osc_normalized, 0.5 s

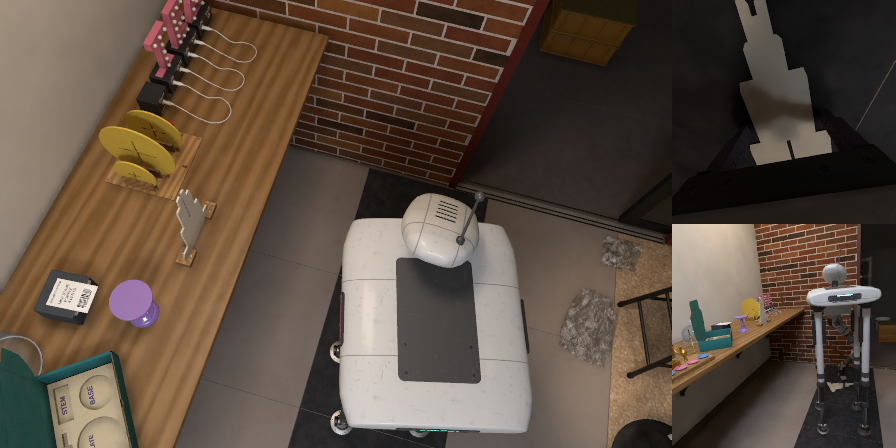R 513 -96 12, 0 0 -100, -98 -22 0, 96. Base. Camera -368 279 2317, 43 -3 -90, 3 -100 5

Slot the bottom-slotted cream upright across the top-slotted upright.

[-0.002, 0.000, 0.019, -0.007, 0.000, -0.001, 0.19, 0.000, 0.000, 0.000]
